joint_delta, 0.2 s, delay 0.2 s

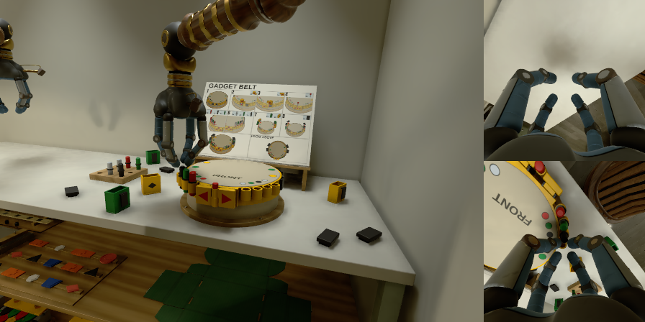R joints 76 62 -122 122 49 -81 -32, 456 -281 138, 0 1 -100, 2 100 1, 24, tips 0 -22 179, 22 0 179, 0 22 179, -22 0 179. L joints 12 27 20 90 -10 -115 56, 640 518 217, 0 0 -100, 0 -100 0, 50, tips 0 35 179, 34 0 178, 0 -35 179, -35 0 179. Torso joints 612. Base. Camera -139 -578 303, 95 21 -25, 23 -97 4

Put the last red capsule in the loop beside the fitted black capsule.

R390446605434519440603501t500500500i500500500m500501501r500500500 L500500500500500500500501t500500500i500500500m500500500r500500500 B500500500
